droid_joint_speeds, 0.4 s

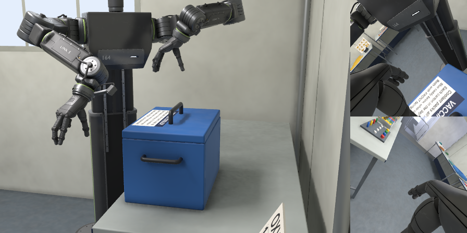R joints 95 28 -121 72 65 -74 110, 645 -263 276, 0 -3 -100, 55 -83 2, 81, tips 13 -10 103, 20 89 104, 6 89 105, -8 33 56, -18 32 50. L joints 111 49 -107 113 135 -71 -75, 384 118 425, 4 2 -100, 63 77 4, 81, tips 12 11 103, 18 -88 104, 3 -90 105, -11 -90 102, -23 -85 87. Torso joints 800. Base. Camera 1724 -362 580, -91 34 -23, 35 94 0

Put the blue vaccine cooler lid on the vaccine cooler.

[-0.01, -0.01, 0.00, -0.02, 0.00, 0.01, -0.01, 0.00, 0.000, 0.000, 0.000, 0.000, 0.000, 0.000, 0.000, 0.000, 0.000, 0.000, 0.000, 0.000, 0.000, 0.000, 0.000, -0.01, 0.18, -0.07, 0.48, -0.17, 0.24, 0.22, 0.00, 0.000, 0.000, 0.000, 0.000, 0.000, 0.000, 0.000, 0.000, 0.000, 0.000, 0.000, 0.000, 0.000, 0.000, 0.000, 0.002, 0.000, 0.000, 0.000]
